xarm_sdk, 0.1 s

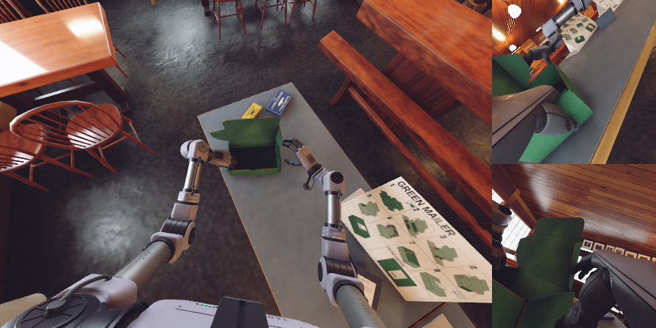R 572 -128 919, 44 67 -60, 56 32 76, 79, tips 15 0 124, 25 94 125, 5 94 125, -15 95 121, -38 94 107. L 496 146 822, 8 -12 -99, -8 99 -13, 3, tips 15 -54 122, 23 -73 125, 5 -72 124, -13 -71 121, -33 -70 109. Base. Head 8 68. Camera 216 9 1613, 36 5 -93, 14 -99 0
right.set_servo_cartesian([572.2, -127.7, 918.8, 128.3, -13.5, 136.3])
right.set_gripper_position(703)
right.move_thumb(14.5, -0.4, 124.4)
right.move_index(24.8, 93.7, 125.4)
right.move_middle(5.0, 94.5, 125.1)
right.move_ring(-15.1, 94.6, 121.5)
right.move_little(-37.9, 93.5, 107.4)
left.set_servo_cartesian([495.9, 146.0, 821.5, -172.6, 4.2, -174.9])
left.set_gripper_position(27)
left.move_thumb(14.5, -54.3, 122.1)
left.move_index(22.8, -72.6, 125.0)
left.move_middle(5.0, -72.1, 123.6)
left.move_ring(-12.9, -70.8, 121.3)
left.move_little(-32.9, -70.1, 108.7)
base.move(0.0, 0.0, 0.0)
head.move(8.0, 68.4)

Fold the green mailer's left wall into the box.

right.set_servo_cartesian([579.3, -150.5, 922.0, 133.7, -17.7, 138.6])
right.move_thumb(14.6, -0.3, 124.4)
right.move_index(25.0, 94.6, 125.4)
right.move_middle(5.0, 94.6, 125.1)
right.move_ring(-15.2, 94.7, 121.2)
right.move_little(-37.7, 93.3, 108.1)
left.set_servo_cartesian([494.8, 144.7, 812.3, -173.3, 3.8, -174.6])
left.set_gripper_position(2)
left.move_thumb(20.9, -86.8, 100.7)
left.move_index(20.7, -51.2, 119.6)
left.move_middle(5.0, -65.8, 122.3)
left.move_ring(-12.8, -66.5, 120.5)
left.move_little(-36.9, -67.9, 108.7)
base.move(-0.2, -0.2, 0.0)
head.move(7.9, 68.4)
